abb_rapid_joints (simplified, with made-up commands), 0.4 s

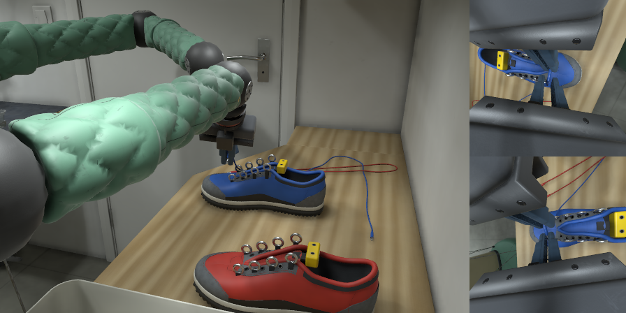R joints 90 17 -92 97 101 -63 -14, 714 215 115, -10 45 -89, 99 3 -10, 4. L joints 97 63 -98 122 -97 64 -38, 713 250 121, 30 -26 -92, -93 12 -34, 14. Torso joints 552. Base. Camera 862 -610 467, -15 91 -38, 99 15 -1
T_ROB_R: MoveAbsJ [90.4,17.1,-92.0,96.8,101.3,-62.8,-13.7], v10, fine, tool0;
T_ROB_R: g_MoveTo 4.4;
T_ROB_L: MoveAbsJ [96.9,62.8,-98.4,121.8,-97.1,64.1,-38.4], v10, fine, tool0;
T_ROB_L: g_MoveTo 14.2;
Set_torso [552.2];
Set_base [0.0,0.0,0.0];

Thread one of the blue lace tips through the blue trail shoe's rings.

T_ROB_R: g_MoveTo 0.4;
T_ROB_L: MoveAbsJ [96.9,62.8,-98.4,121.8,-97.0,64.1,-38.4], v10, fine, tool0;
T_ROB_L: g_MoveTo 0.2;
